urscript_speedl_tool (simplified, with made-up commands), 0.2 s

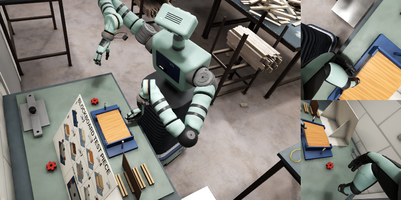R -140 779 945, 1 100 0, -55 0 -84, 46, tips 12 10 104, 18 68 105, 4 68 105. L 17 933 702, -78 51 -37, -49 -86 -15, 14, tips 13 -26 104, 18 -52 105, 3 -52 106. Base. Camera 1830, 10 74 67, 99 -14 0

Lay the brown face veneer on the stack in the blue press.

right: speedl(in_tool([0.000, 0.000, 0.000, 0.00, 0.00, 0.00]), a=5)
right: rq_move(109)
right: set_thumb([0.000, 0.000, 0.000])
right: set_index([0.000, 0.000, 0.000])
right: set_middle([0.000, 0.000, 0.000])
left: speedl(in_tool([0.008, 0.058, -0.056, 0.01, 0.01, -0.03]), a=5)
left: rq_move(209)
left: set_thumb([0.000, 0.006, -0.001])
left: set_index([0.000, -0.005, 0.000])
left: set_middle([0.000, -0.008, 0.000])
set_base([0.000, 0.000, 0.00])
